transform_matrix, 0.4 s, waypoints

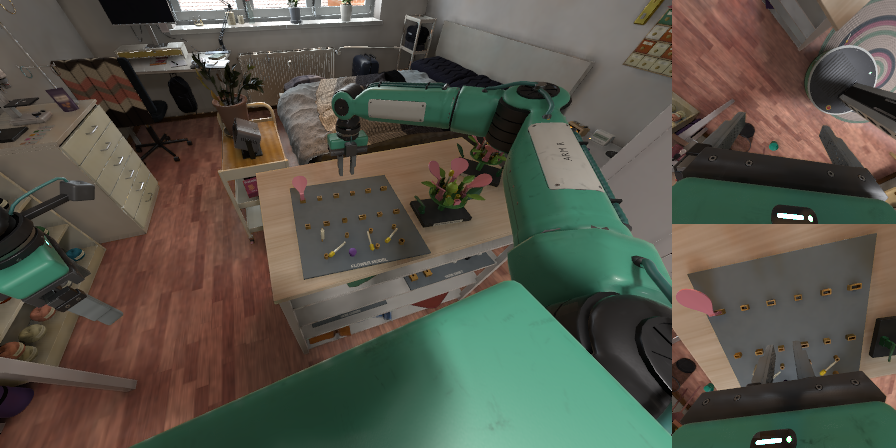R 684 -272 1005, -3 0 -100, -14 -99 1, 26. L 411 285 1104, -1 1 -100, -83 -55 0, 110. Base. Camera 137 -18 1449, 60 -24 -76, -36 -93 1
right matrix: 0.990 -0.139 -0.033 0.684 -0.139 -0.990 -0.001 -0.272 -0.033 0.006 -0.999 1.005; gripper: 0.026
left matrix: 0.554 -0.833 -0.005 0.411 -0.833 -0.554 0.006 0.285 -0.008 0.001 -1.000 1.104; gripper: 0.110
base: 0.000 0.000 0.000

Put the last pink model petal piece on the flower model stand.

right matrix: 0.990 -0.138 -0.036 0.745 -0.138 -0.990 0.005 -0.144 -0.037 0.000 -0.999 0.923
left matrix: 0.554 -0.833 -0.006 0.411 -0.833 -0.554 0.005 0.285 -0.008 0.002 -1.000 1.103
